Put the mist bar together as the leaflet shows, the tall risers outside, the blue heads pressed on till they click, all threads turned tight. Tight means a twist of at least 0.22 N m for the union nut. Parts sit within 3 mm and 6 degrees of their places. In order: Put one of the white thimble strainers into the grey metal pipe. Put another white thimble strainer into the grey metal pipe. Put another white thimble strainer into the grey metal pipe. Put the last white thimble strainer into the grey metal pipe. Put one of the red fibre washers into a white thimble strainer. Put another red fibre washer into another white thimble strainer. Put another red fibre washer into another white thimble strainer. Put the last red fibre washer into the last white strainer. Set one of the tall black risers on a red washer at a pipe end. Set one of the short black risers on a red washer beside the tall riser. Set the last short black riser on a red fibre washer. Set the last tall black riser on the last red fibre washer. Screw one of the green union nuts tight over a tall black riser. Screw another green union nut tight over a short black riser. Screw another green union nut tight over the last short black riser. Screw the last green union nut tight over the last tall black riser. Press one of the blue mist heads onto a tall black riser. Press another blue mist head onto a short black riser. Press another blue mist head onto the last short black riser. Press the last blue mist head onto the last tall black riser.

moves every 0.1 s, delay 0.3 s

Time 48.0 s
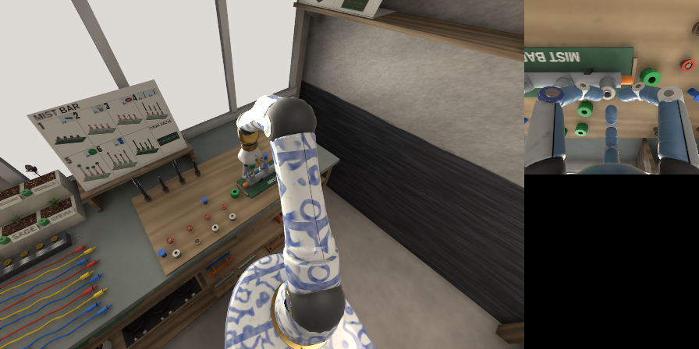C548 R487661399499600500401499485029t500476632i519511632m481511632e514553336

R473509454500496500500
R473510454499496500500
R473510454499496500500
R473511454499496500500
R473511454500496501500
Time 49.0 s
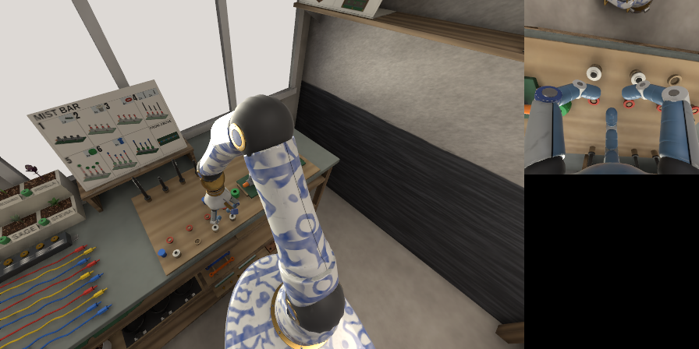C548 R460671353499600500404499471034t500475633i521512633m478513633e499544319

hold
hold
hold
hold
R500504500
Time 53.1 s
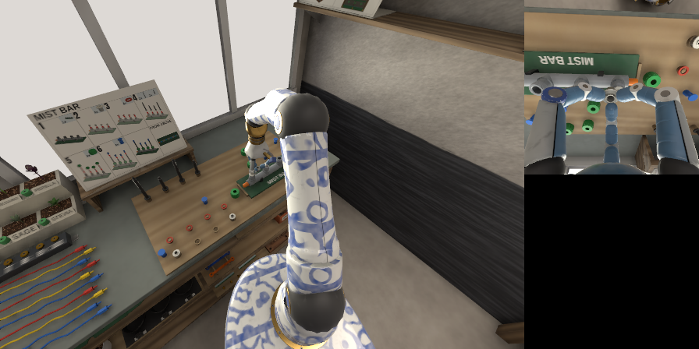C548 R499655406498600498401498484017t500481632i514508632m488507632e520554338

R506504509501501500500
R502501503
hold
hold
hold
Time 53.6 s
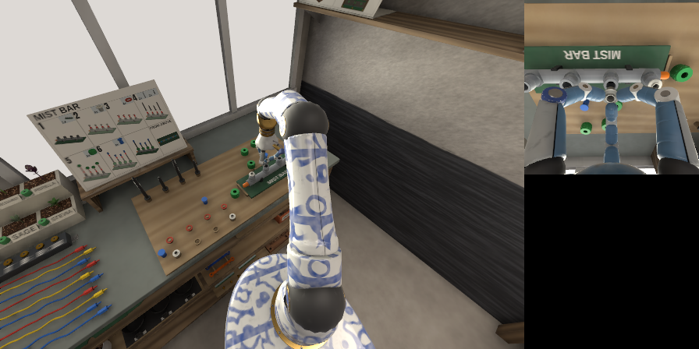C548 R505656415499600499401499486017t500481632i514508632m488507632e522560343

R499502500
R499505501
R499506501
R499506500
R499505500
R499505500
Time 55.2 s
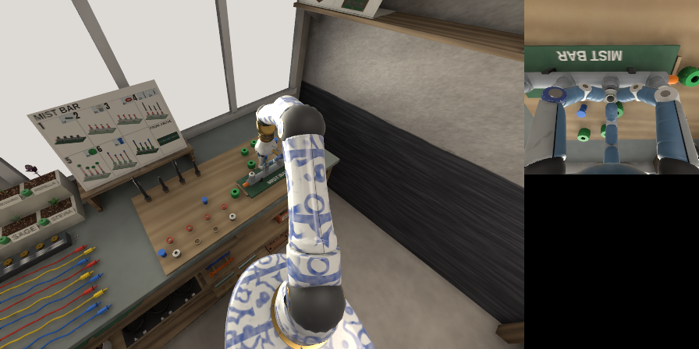C548 R505664415499600499401499486017t500481632i514508632m488507632e522563346

R500502500
R500502500
R500502500
R500503500
R500500500
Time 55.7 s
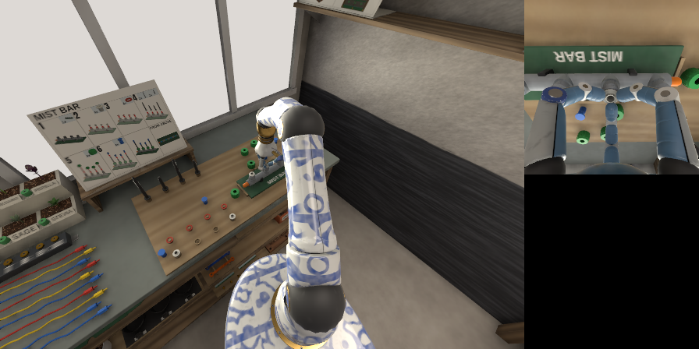C548 R505666415499600499401499486017t500481632i514508632m488507632e522564346

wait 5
R500499500t500501500m500499500
Ri500499500
Rt500499500i501500500m499500500
R500498500
R500492500i501501500m499501500
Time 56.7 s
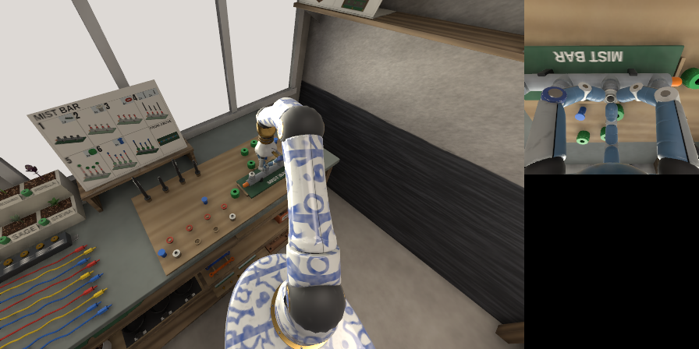C548 R505665415499600499401499486017t500481632i514508632m488507632e522564346

R499486498t500498500i502501500m498501500
R496482492t500495500i505503500m495503500
R491482485500499500500t500494500i506504500m492505500
R483487472500497500500t500496500m493505500
R476494460500496500500
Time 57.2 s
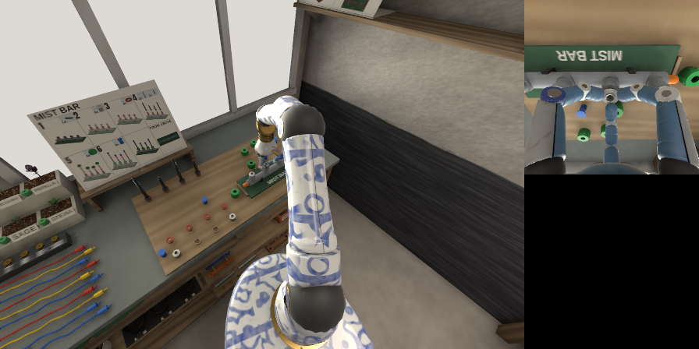C548 R504662415499600499401499486020t500479632i516509632m486507632e522560344

R473501453499496500500
R472505451499496500500
R471509451499495500500m499500500
R471511451499495500500
R471514451499496500500
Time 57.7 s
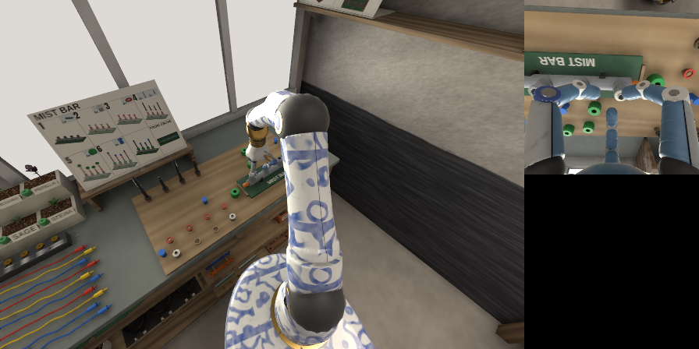C548 R493658397499600500402499480034t500474632i521512632m479513632e518549332

R472515452499496500500
R473517455499496501500
R475519458499496501500
R481519468499497500500
R487516480500498500500
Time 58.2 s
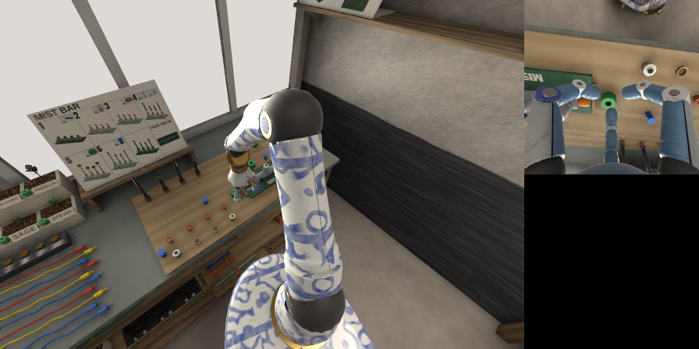C548 R479665371500600499404499473034t500474632i522512632m478513632e510544324

R494510491
hold
hold
R500499500
hold
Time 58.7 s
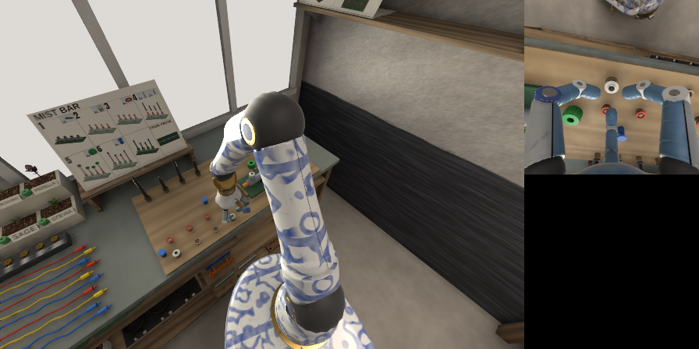C548 R471673359499600499405499469034t500474632i522512632m478513632e505545323

hold
R500504500
R499509501
R499512501
R500513500
R500511500
R500509500t500503500i498499500m502499500
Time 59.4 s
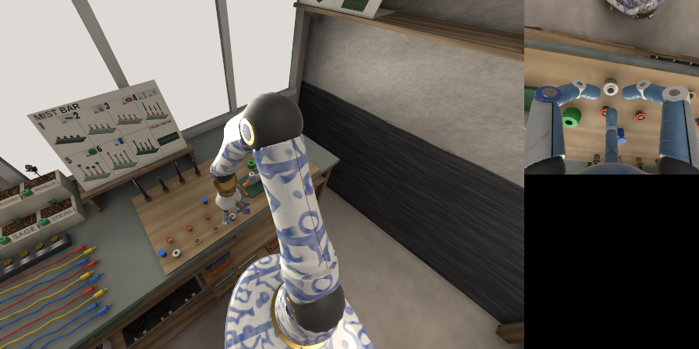C548 R471675359499600499405499469034t500474632i522512632m478513632e504546325

R500506500t500509500i493496500m507496500
R500504500t500501500i499500500m501500500
Rt500501499i497499498m503499498
Rt500502500i497498500m503498500
hold
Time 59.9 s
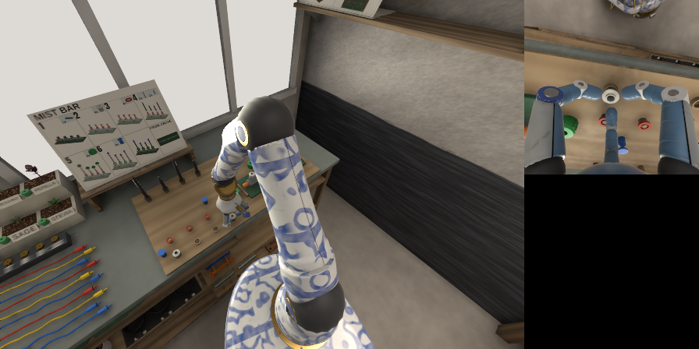C548 R471680359499600499405499469026t500480632i518510632m481511633e502549327

Rt500504501i497498501m503498501
Rt500504500i496498500m504498500
Rt500501499i498499499m502499499
Ri498499498
Ri498498498
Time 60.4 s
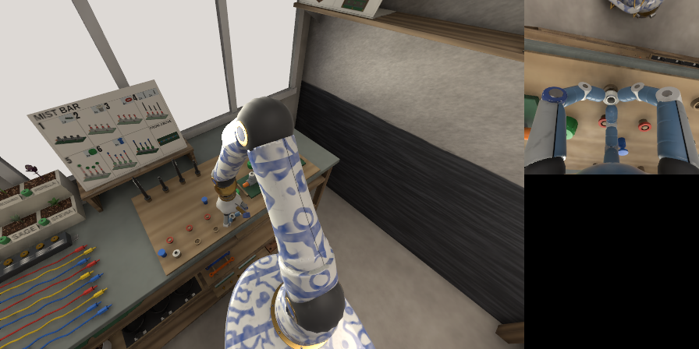C548 R471680359499600499405499469019t500482633i515509633m485509633e502549327

R500499500
R500491500i499499499
R501482501t500502499i498499499m501499499
R505476506
R511475514500501500500
R519476525499502500500
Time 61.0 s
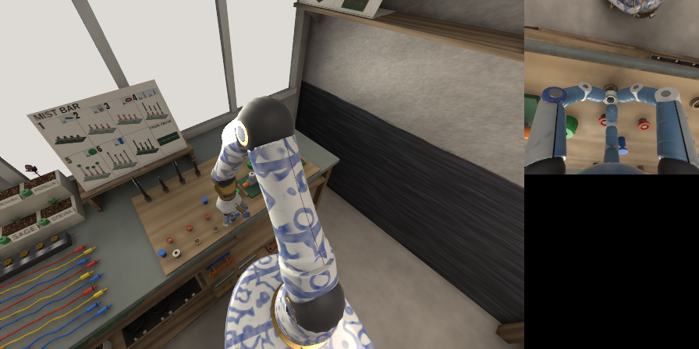C548 R471678359499600499405499469018t500482632i514508632m486508632e504547325

R525478534499503500500
R529481540500503500500
R530483541500503500500
R531486542500503499500
R532487543500503499500
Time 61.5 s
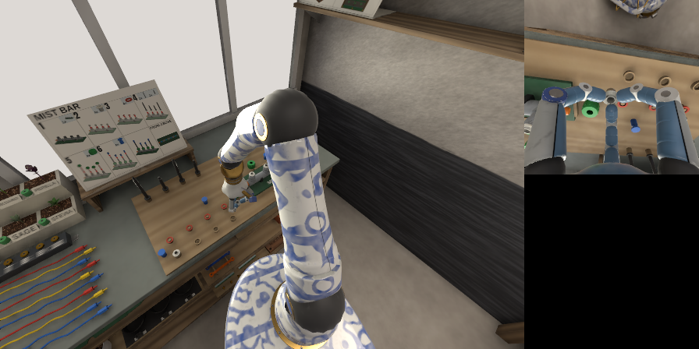C548 R479665371499600499404498472018t500482632i514508632m486508632e513544325

R532489543501503500500
R532490543501504500500
R532491543
R532492544500503499500i499498500m501499500
R532493544500504500500
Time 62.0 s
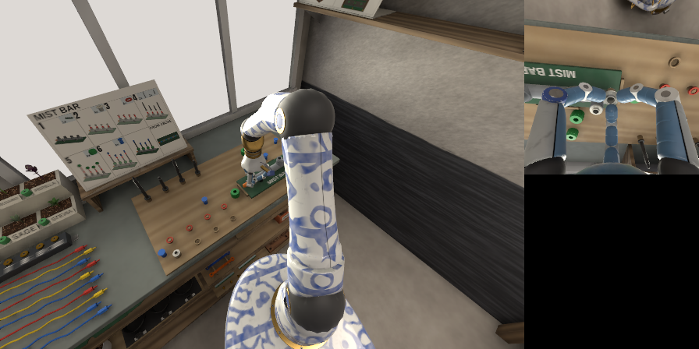C548 R496658393499600499403498477018t500482632i514508632m486508632e521549333

R531495543501504500500
R531497541501503500500
R528500538501503500500
R521504529
R513506519501501499500
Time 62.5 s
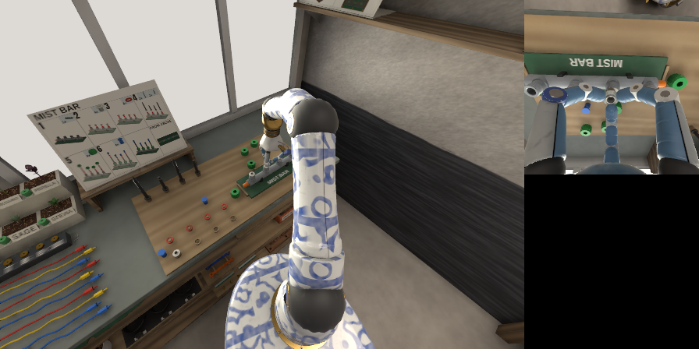C548 R513655416499600498401498483018t500482632i514508632m486508632e527561344

R506504509
hold
hold
hold
R500501500
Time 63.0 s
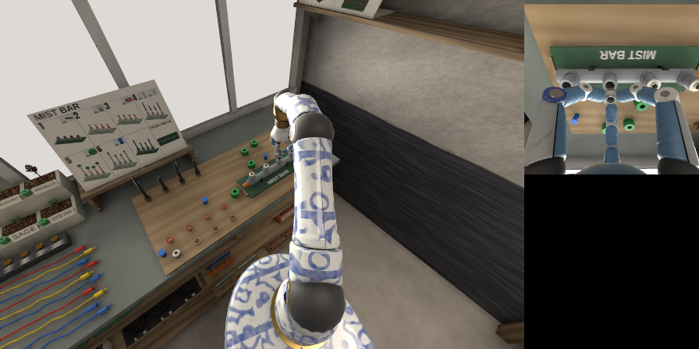C548 R521656427499600498401499486018t500482632i514508632m486508632e529570350

R500504501
R499506501
R499506500
R499505500
R500505500
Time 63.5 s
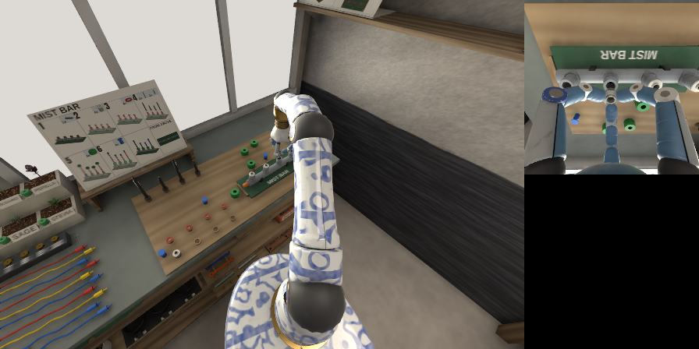C548 R521657428499600499401499486018t500482632i514508632m486508632e529571351

R500506500
R500506500
R500505500i499498498
R500505500
R500506500
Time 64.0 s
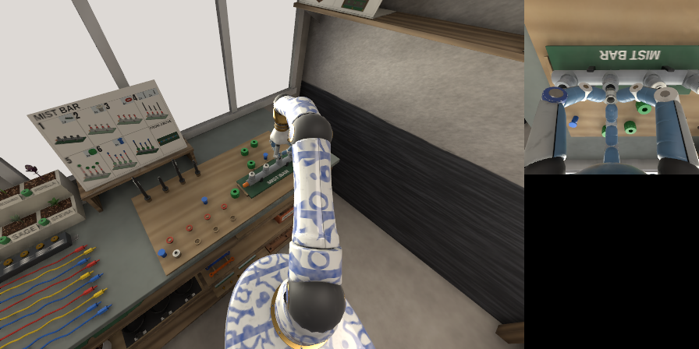C548 R520661428499600499401499486018t500482632i514508632m486508632e529572351

R501506500
R500505500
R500505500
R500505500
R500504500
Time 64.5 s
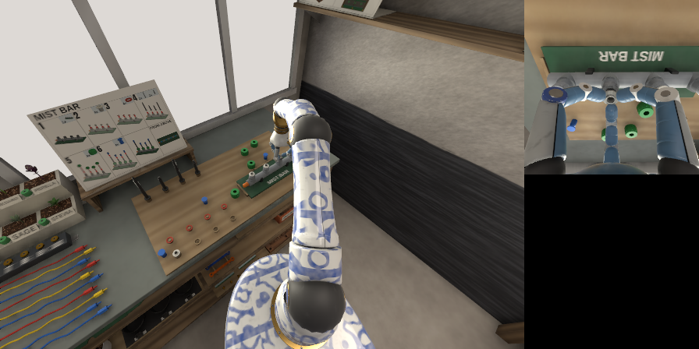C548 R520664428499600499401499486018t500482632i514508632m486508632e529573352

R500503500
R500502500
R500502499
R500502499
R500500500
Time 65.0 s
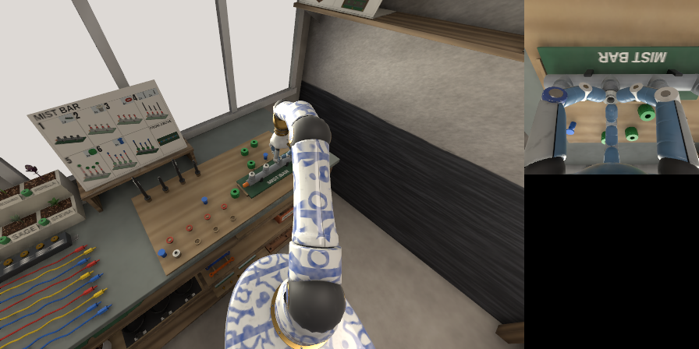C548 R520666428499600499401499486018t500482632i514508632m486508632e529574352

hold
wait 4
R500499500i499498499m500499500
Rt500501500i499499500
Rt500499500i501500500m499500500
R500498500i501501500m499501500
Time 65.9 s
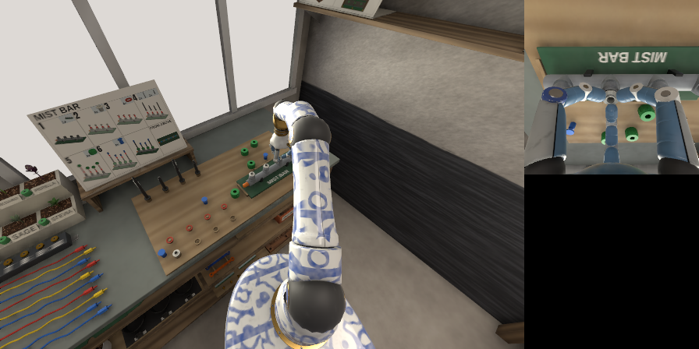C548 R520666428499600499401499486018t500482632i514508632m486508632e529574352

R500492499t500498500i502501500m498501500
R500486499t500497500i503502500m498502500
R501483500t500495500i505503500m494503500
R501483500i505503500m495503500
R500485500i504502501
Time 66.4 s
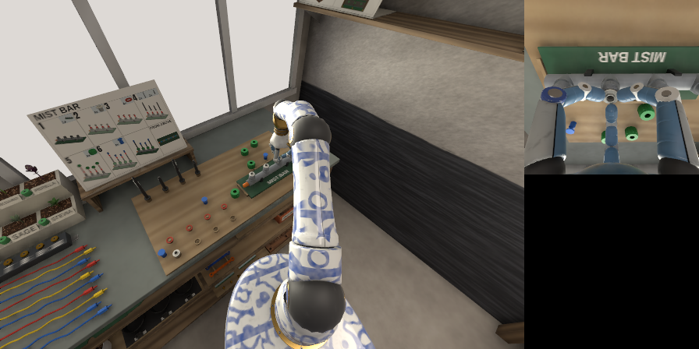C548 R520664427499600499401499486021t500480632i515509632m485509632e529572352

R500488500
R500493500t500499501
R500497500
hold
hold
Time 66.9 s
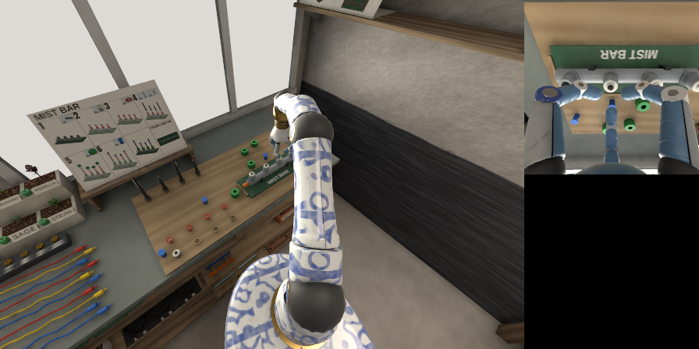C548 R521656428499600499401499486032t500476632i521512633m479512632e529570350

B501500501
B505504510
B513510525
Ri500501500 B522518542
B528523556
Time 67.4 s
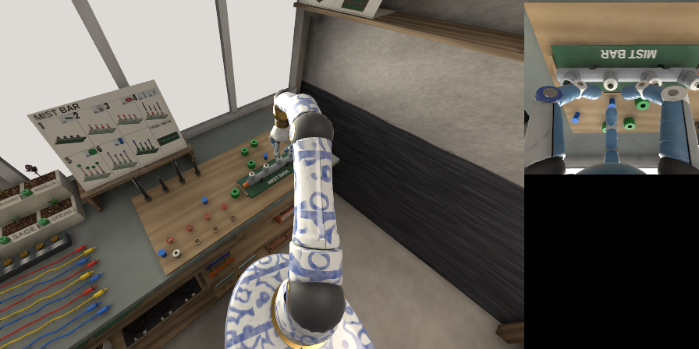C548 R520656428499600499401499486032t500475633i521512633m479512632e528570351

B532527564
B533528566
B532527563
B527522555
B520516540
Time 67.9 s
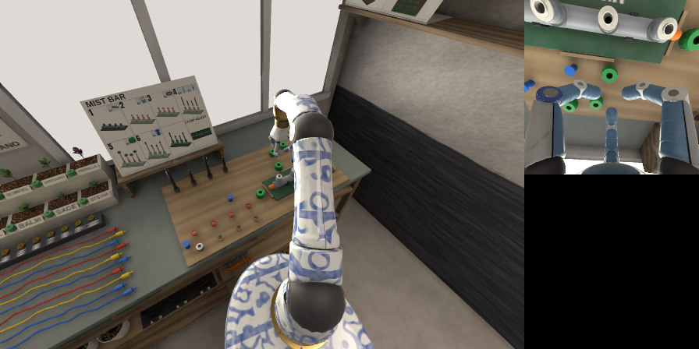C548 R520656428499600499401499486033t500475633i521512633m479512632e525570351

B511509521
hold
hold
R500500498i501500500m499501501 B500500500
R497501490
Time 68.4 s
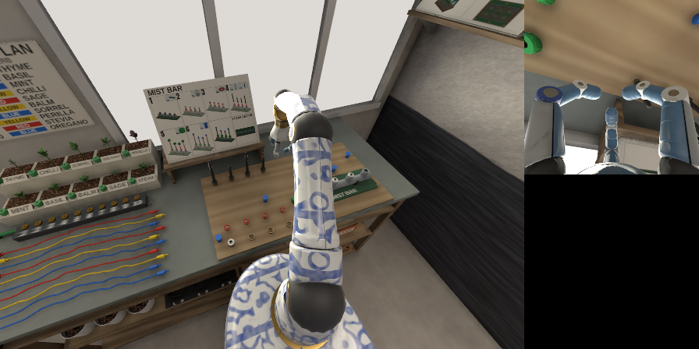C548 R521656428500600499401499486033t500475633i521512633m479512632e529570350

R495502478500501500500
R492504463
R487506452500502500500
R484506446
R483506444499502500500
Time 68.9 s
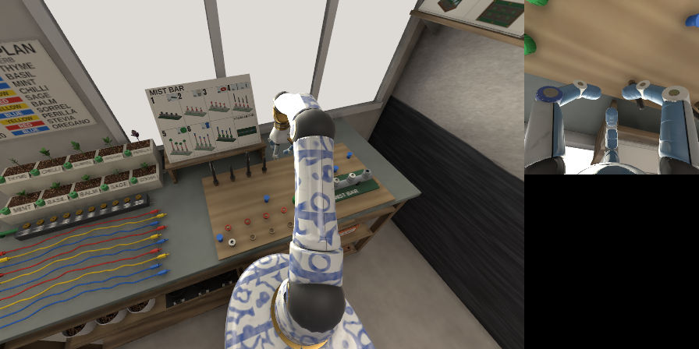C548 R518657419499600499401499487034t500475633i522512633m479513633e529562345

R482507444499502500500
R479508445499502501500
R478508446499502501500
R477508447499502500500
R475508447499502500500
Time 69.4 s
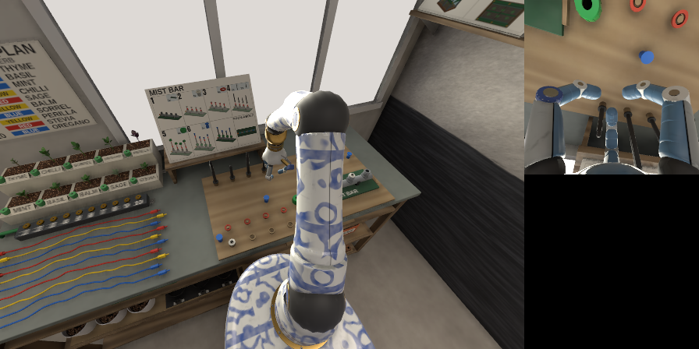C548 R511660393500600500401500490034t500475633i522512633m479513633e525546329

R474509448499503500500
R473509449499503500500
R471509450499502501500
R468510451499502501500
R467510453499503501500
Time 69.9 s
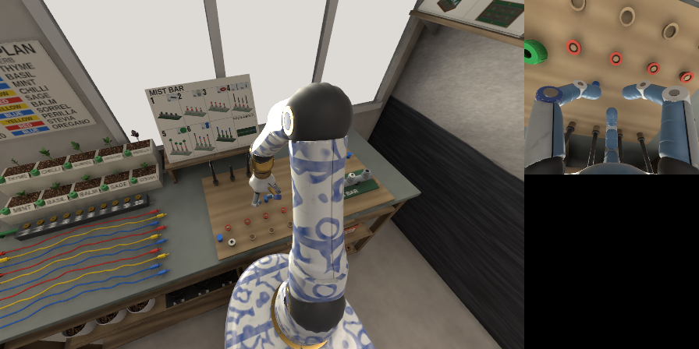C548 R498665365500600500400500495034t500475633i522512633m479513633e518538317

R465510456499503500500
R465510460499503500500
R470508470
R477506480499501501500
R488503491500501501500
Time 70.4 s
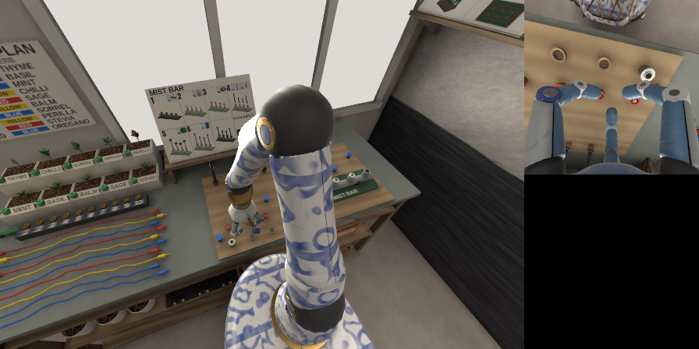C548 R479671339500600500400500500034t500475633i522512633m479513633e508537310

R496501497
hold
hold
R500504500
R501508500499500500500
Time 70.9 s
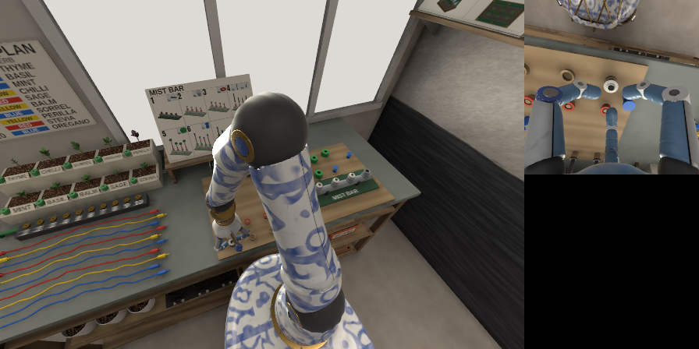C548 R473672333499600500400499502034t500475633i522512633m479513633e504538309

R501512500
R500513500
R500512499
R500509500t500503500i497499500m503498500
R500506500t500505500i492496500m508495500
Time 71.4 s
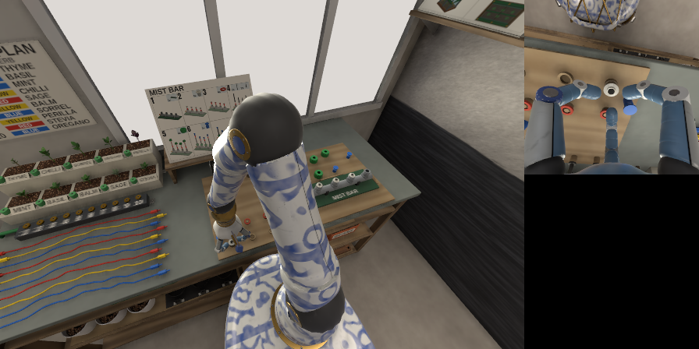C548 R473676333499600499400499502034t500475633i522512633m479513633e501540313

R500503500t500505500i491495500m505497500
R500501500t500504500i495497500m505497500
Rt500503500i496498500m504498500
Rt500499499i499499499m501499499
Rt500500498i496498497m503498497
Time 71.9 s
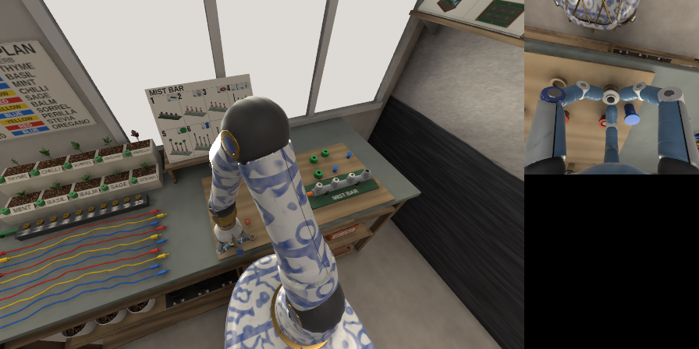C548 R473680333499600499400499502020t500480633i514509633m484509633e499542315

hold
Rt500503499i496498498
Ri498498500m502499500
hold
R500499500t500502500
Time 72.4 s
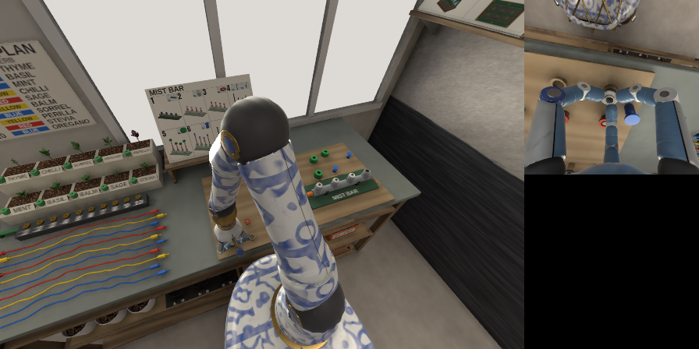C548 R473680333499600499400499502017t500480632i512508631m486508631e499542314

R500491500i498497499m501498499
R502483501t500502499
R510482505
R520485511
R533487518500501500500
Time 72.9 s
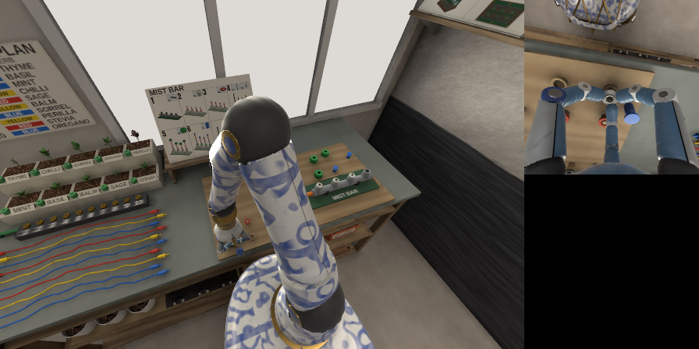C548 R473677333499600499400499502017t500481633i512508632m487508632e502540312

R543487522500502500500
R549487524
R549487525500502499500
R549488526500502499500
R549489526500502499500
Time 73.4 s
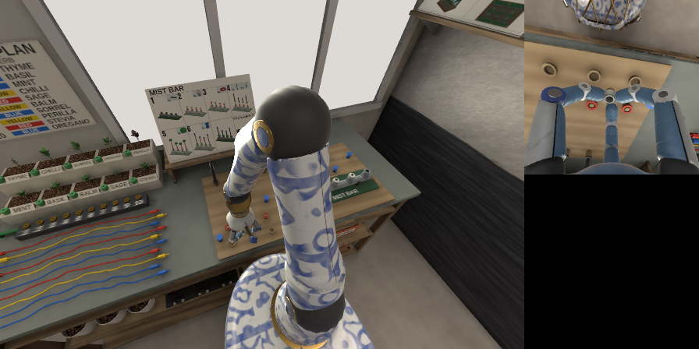C548 R491669342498600499400498503017t500481633i512508632m487508632e516535310

R550489526500502499500
R550489526
R550489526500502499500
R550490526500502499500
R550491526501502499500
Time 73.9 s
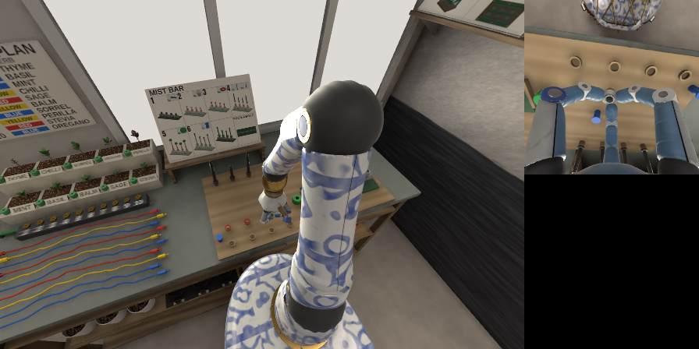C548 R514663355498600498400498506017t500481633i512508632m487508632e527534309

R550491527501502499500
R550491527500502499500
R550492526500502499500
R550492526
R550492526501502499500i499497499m500498500
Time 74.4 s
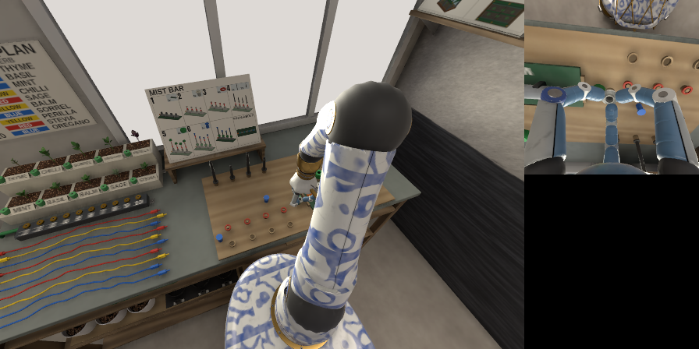C548 R541658369498600499400498510017t500481633i512508632m487508632e537537314

R550492526
R550493526500502499500
R550494526500502499500
R550495526501502500500
R550495526501502500500
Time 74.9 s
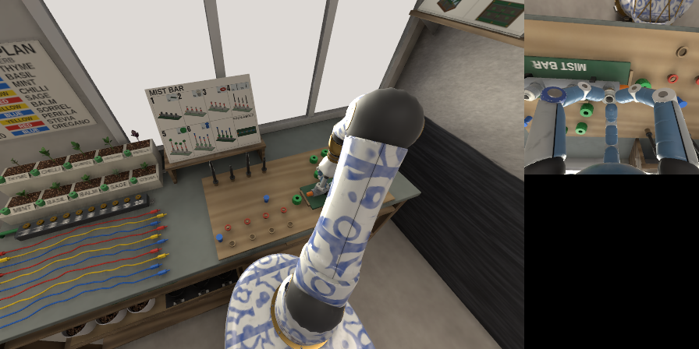C548 R567654382499600499401499513017t500480633i512507632m486507633e548544322

R550496526500502499500
R550498527500502499500
R550500527501502499500
R548503525501502499500
R543507523
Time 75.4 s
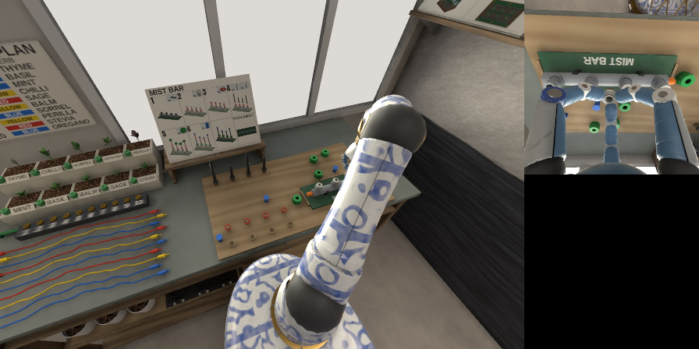C548 R594652396498600498401499516017t500480633i512507632m486507633e561558332

R531512518501501499500
R518514511
R508509505
hold
hold
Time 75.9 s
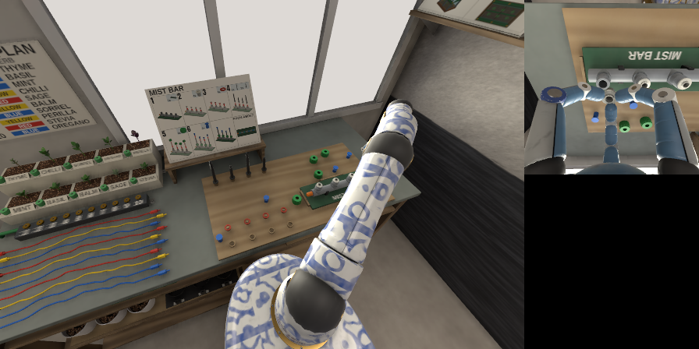C548 R614655407498600498402499518017t500480633i512507632m486507633e572580341

hold
hold
hold
R499502500501500498500
R498504501501500496500
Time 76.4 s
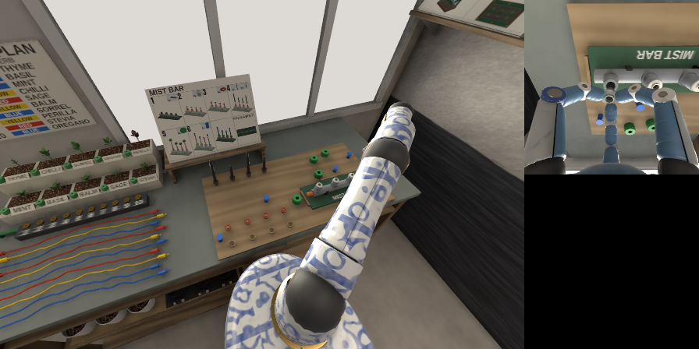C548 R616657408499600499402499519017t500480633i512507632m486507633e572581341

R498505501501500496500
R499505501500500497500
R499505500500500498500
R499506500
R500506500
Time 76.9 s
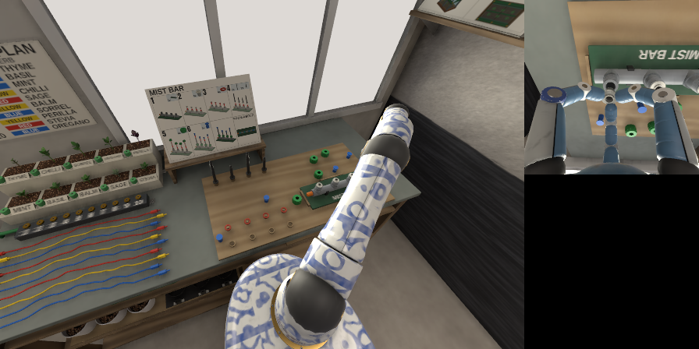C548 R615659408504600500402504519017t500480633i512507632m486507633e570578341

R500506500
R500505500
R500505500
R500506500
R500506500
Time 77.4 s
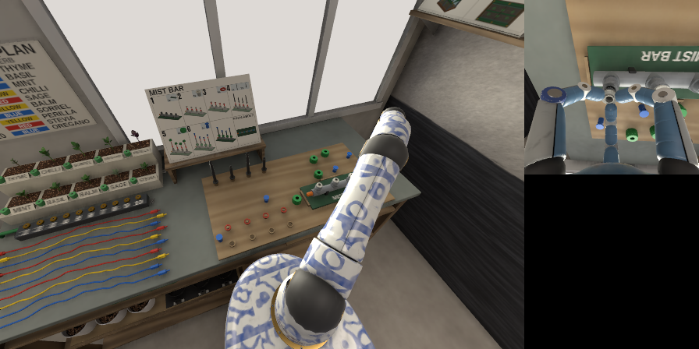C548 R615662408505600500402505519017t500480633i512507632m486507633e570579341

R500505500
R500505500
R500504500
R499503500
R499502500
